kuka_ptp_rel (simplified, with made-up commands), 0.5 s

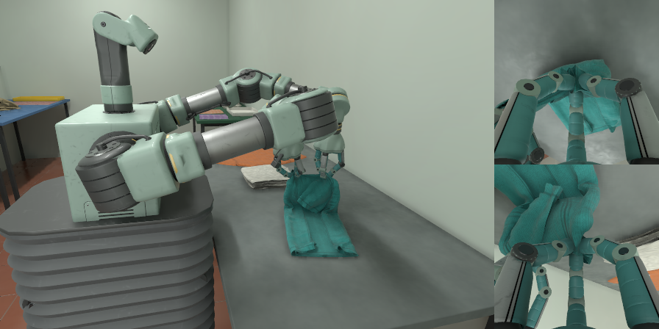R joints 106 5 -99 95 -120 82 146, 520 111 134, 36 22 -91, -28 95 11, 3, tips 0 -11 143, 9 5 143, -8 4 143. L joints 112 7 -122 59 -90 96 2, 620 88 132, 4 9 -100, 98 -21 2, 4, tips 0 11 144, 8 -5 142, -8 -5 143. Torso joints 259. Base. Camera 152 -730 473, 23 92 -32, 97 -23 2

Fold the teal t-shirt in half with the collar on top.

R: PTP_REL {A1 2.19, A2 5.94, A3 0.22, A4 6.84, A5 0.70, A6 1.77, A7 -0.51}
R: GRIP(11.9)
L: PTP_REL {A1 0.30, A2 -7.28, A3 -0.62, A4 -6.84, A5 0.95, A6 5.91, A7 -2.04}
L: GRIP(10.0)
